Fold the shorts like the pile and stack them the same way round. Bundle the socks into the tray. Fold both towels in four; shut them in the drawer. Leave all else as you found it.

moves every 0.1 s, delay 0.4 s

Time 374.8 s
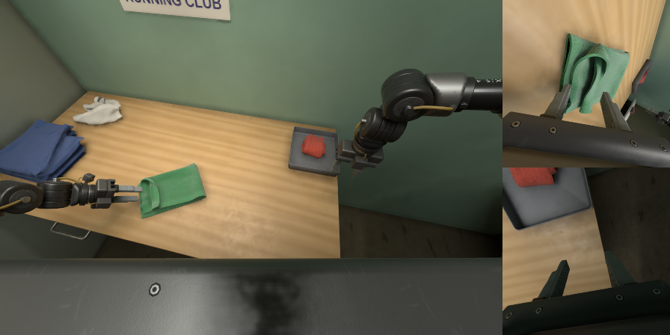C557 R576635330500600500596500474060e627543308 L392659322568567530561425527050e341564256 E500557

L492485496496500507500
L493485497496500507500
L495485498497500508500
L498485499496501508500
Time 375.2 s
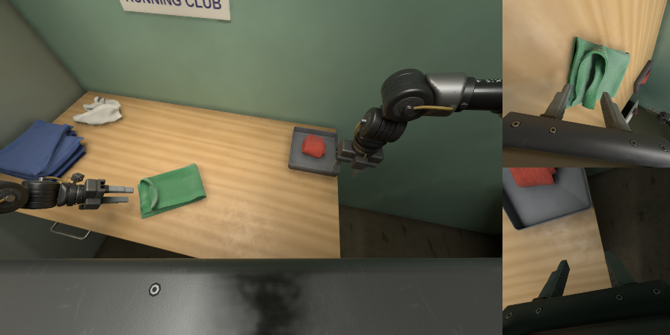C557 R577635331500600500596500474060e627543308 L387655320565570529564429528050e340561252 E500557

L500485500496501509500
L500485500495500510500
L500485500495500511500
L500485500495500511500
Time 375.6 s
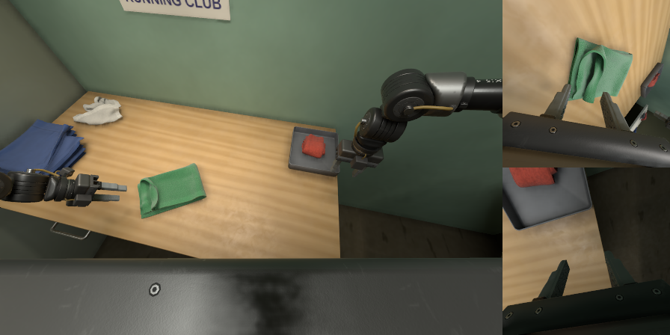C557 R577635331500600500596500474060e627543308 L384649319557578526571438532050e339557249 E500557

L501485500495500511500
L501485500495500510500
L500488501496501508500
L500492500497501506500
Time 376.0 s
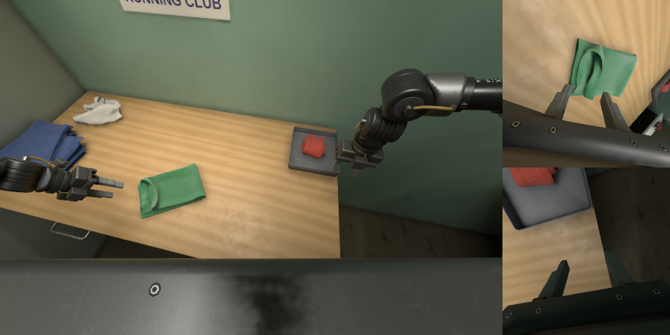C557 R576635331500600500596500474060e627543308 L384642319545587520579450535050e339556250 E500557

L500496500498500504500
hold
L500501500
hold
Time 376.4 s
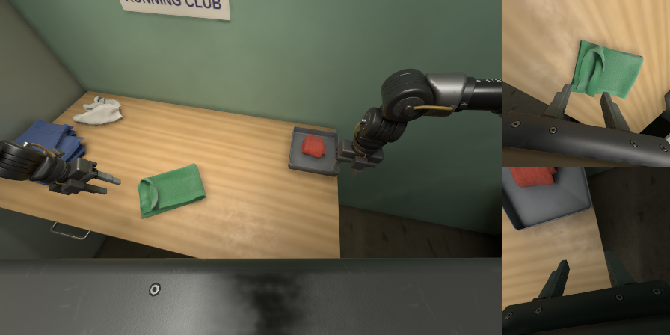C557 R576635330500600500596500474060e627543308 L384637319534593515585463538050e340555254 E500557

hold
hold
L505503502500500500496
L511505504500500500490
L517507506e502500514
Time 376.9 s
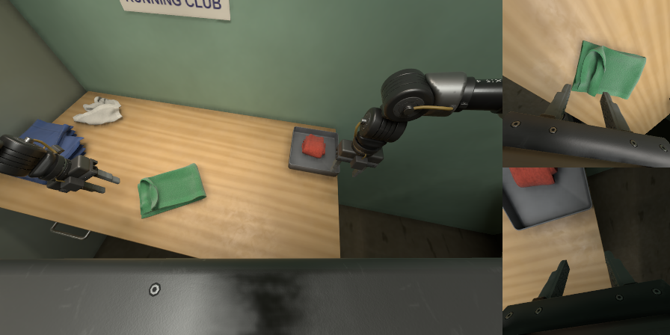C557 R576635331500600500596500474060e627543308 L384636319531594514586466538050e340555255 E500557

L522509507500500499493
L523511509
L523513508500500500493
L522513508
L522513508500500500493
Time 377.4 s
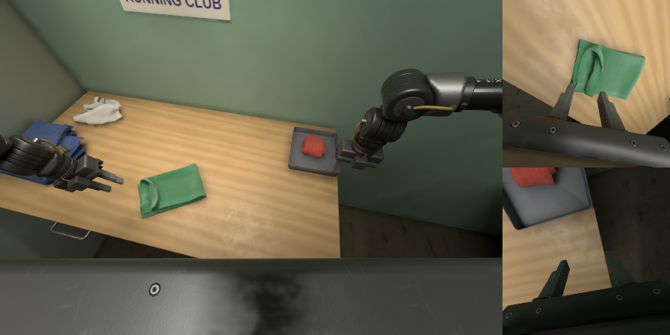C557 R577635331500600500596500474060e627543308 L389638321531594514586466538034e341555260 E500557

L521514508
L521515508500500500494
L520515508
L520516508500500500496
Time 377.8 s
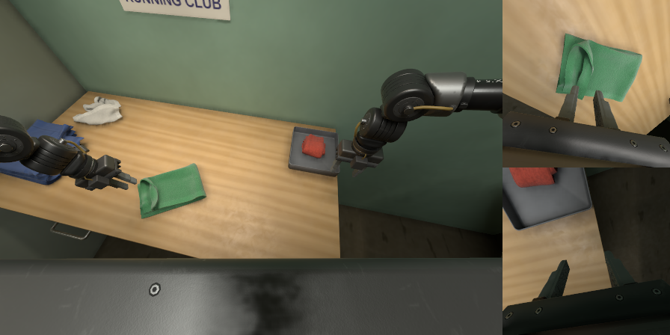C557 R576635330500600500596500474060e627543308 L398642324532594514586466538020e344558268 E500557

L521517509
L522518509501500500492e512509522
L520518509
L516519508
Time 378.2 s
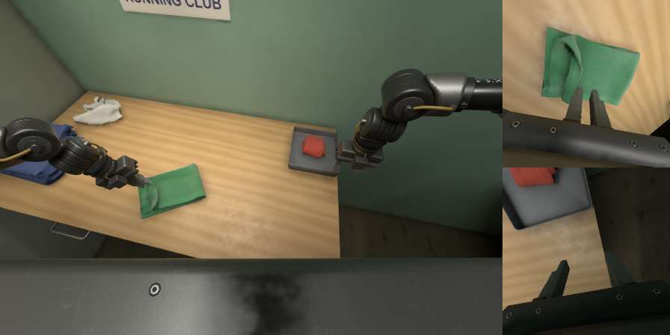C557 R576635330500600500596500474060e627543308 L407648327532594513586466538008e347562276 E500557

L508521504500500500500
L500523499
L492521496
L485519493
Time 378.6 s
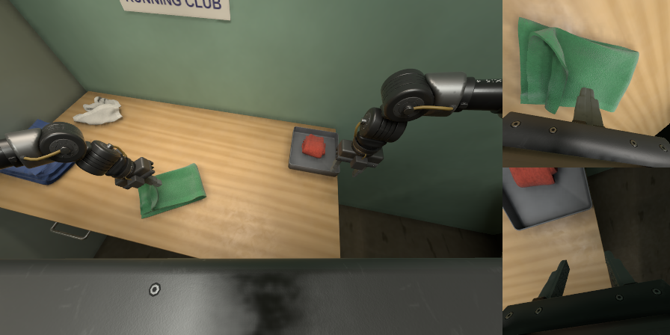C557 R576635330500600500596500474060e627543308 L415655331532594514586466538000e352566284 E500557

L480513491
L478507490
L476503488
L475502488
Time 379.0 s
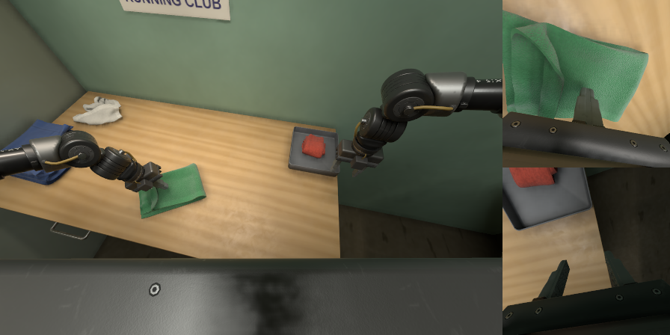C557 R576635330500600500596500474060e627543308 L415664331532594514586466538000e352570284 E500557

L474502488
L475503489
L475503489
L476502490
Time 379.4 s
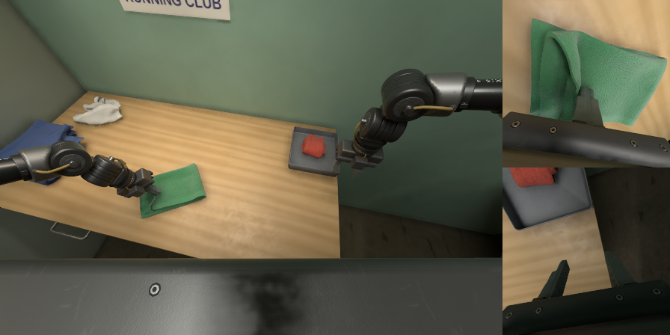C557 R576635330500600500596500474060e627543308 L405666327532594514586466538000e348569276 E500557

L477498490
L478494490
L481487491
L483482493500500500510
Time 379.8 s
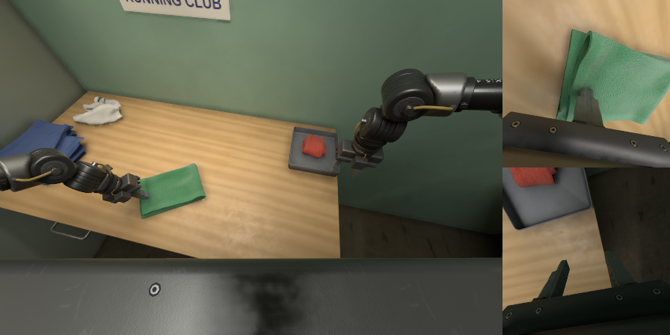C557 R576635330500600500596500474060e627543308 L395667322532594514586466538000e345567269 E500557

L488479495499500502509
L492478496498500505516
L495478498497500506500
L496477498497500507514
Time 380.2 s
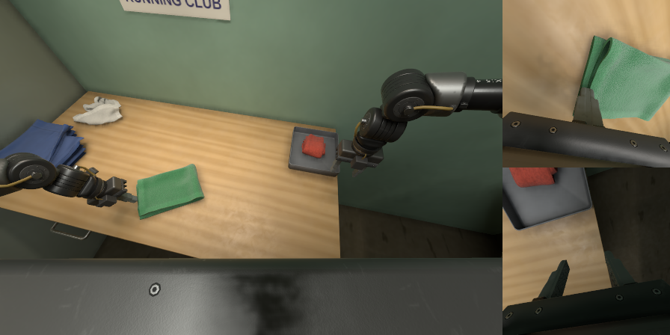C557 R577635330500600500596500474060e627543308 L387663318532594514586465538000e342563262 E500557

L497475499496500507500
L498475499496500507504
L499479500497500505500
L499484500498500504500
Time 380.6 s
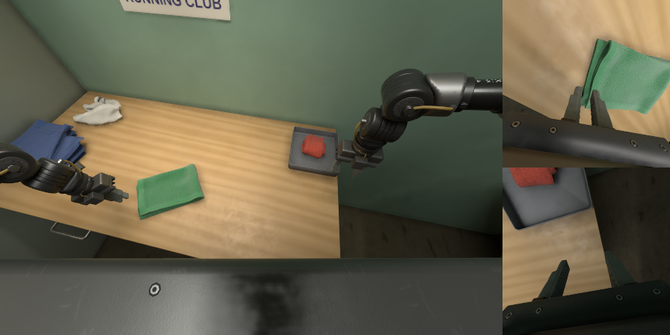C557 R576635331500600500596500474060e627543308 L383654317526596511588472539023e341559260 E500557

L499492500
L500498500
hold
hold
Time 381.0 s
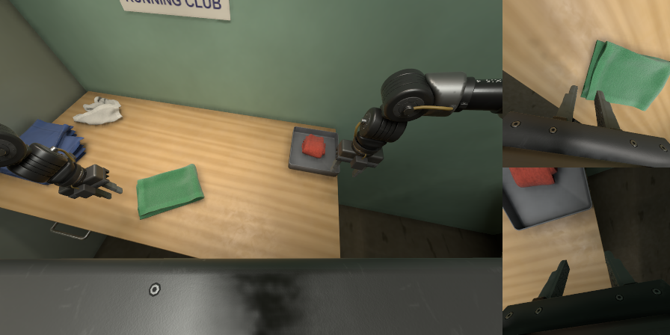C557 R576635330500600500596500474060e627543308 L382644317518598508590481540030e341557262 E500557

R499499500e498494501 L509498503e502497509
R498497500e496490502 L520496507499501501503
R497494500 L533492512499502502500
R497492500 L541490515499502502505
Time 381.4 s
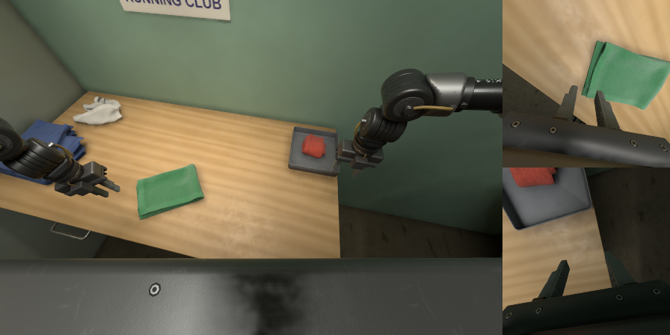C557 R577635331500600500596500474060e627543308 L382643317516598507590482540030e342557262 E500557

R497491500 L545489517499502502500
R497491500 L547488518499502502500e523490550
R496491500e497491501 L546489517499502502500e527481550
R496491500e497488501 L545488517499502503504e530477550
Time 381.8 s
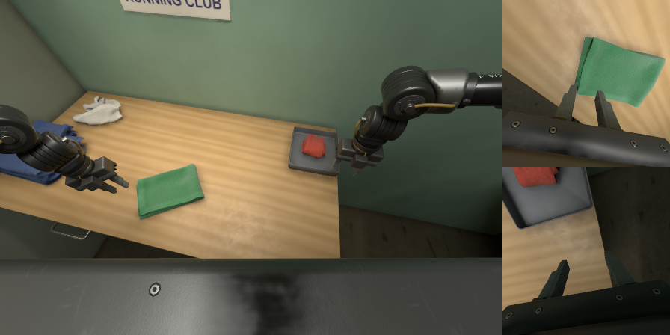C557 R575632330500600500596500474060e626540308 L394639321514599506591484539035e345556273 E500557

R496491500e496488501 L545488517499502502500e535476548
R497492499 L545489517499503502500e537477544
R497492499 L544489517500503502500e540481540
R497491500 L546488517500502502504e543482538
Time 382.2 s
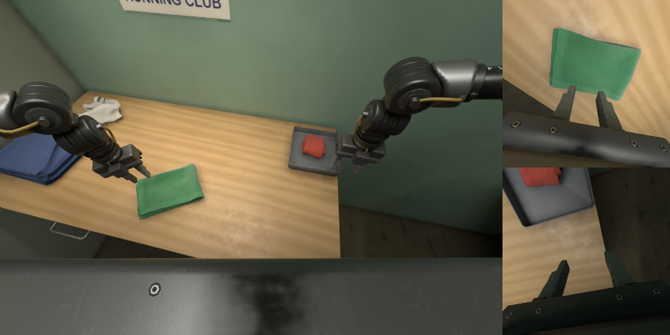C557 R574628331500600500596500474060e625536308 L412634328511599504592488536039e356550293 E500557

R497491500 L545488516499502503500e545481535
R497491500e496488500 L545488517499502502500e549476531
R496491500 L545488517499503502500e551479528
R496491500 L546488517499502502504e549482524
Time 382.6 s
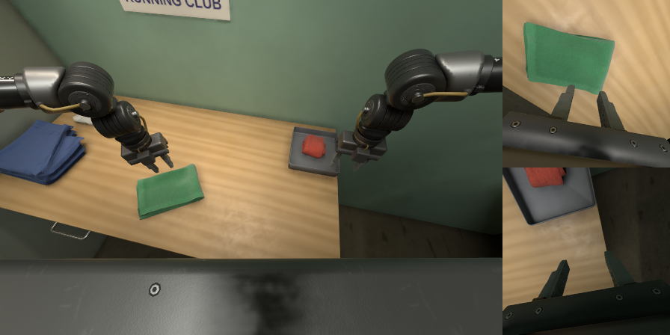C557 R572625330500600500596500474060e624533309 L431630335508600503594491533043e372542310 E500557

R496491500 L545489516499502502500
R497491500 L545488517500502502500
R496491500 L545488517500503502500e554483514
R496492499e496488499 L544489516500503502503e553481510
